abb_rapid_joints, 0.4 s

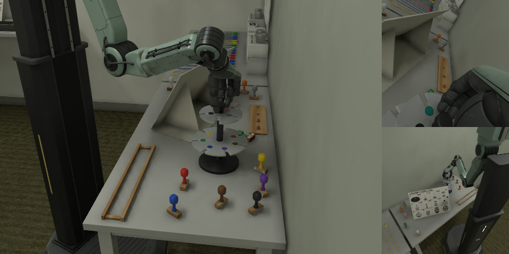R joints 3 15 99 40 -111 -79, 524 98 226, 0 0 -100, -2 100 0, 35, tips 19 29 149, 31 83 150, 8 83 150, -13 48 79. Torso joints 825. Base. Camera 1007 -879 728, -46 75 -47, 86 52 0
MoveAbsJ [3.0,14.6,98.7,39.9,-111.1,-78.5], vmax, fine, tool0;
g_MoveTo 35.1;
Set_thumb [19.5,29.2,149.0];
Set_index [31.1,83.5,150.3];
Set_middle [8.4,83.5,150.0];
Set_ring [-13.2,48.0,79.3];
Set_torso [824.9];
Set_base [0.0,0.0,0.0];

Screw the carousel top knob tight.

MoveAbsJ [3.2,14.7,98.3,40.3,-111.1,-78.4], vmax, fine, tool0;
g_MoveTo 29.9;
Set_thumb [19.5,33.2,149.0];
Set_index [31.1,78.5,150.3];
Set_middle [8.4,79.4,150.0];
Set_ring [-13.2,48.1,78.9];
Set_base [0.1,0.0,0.0];
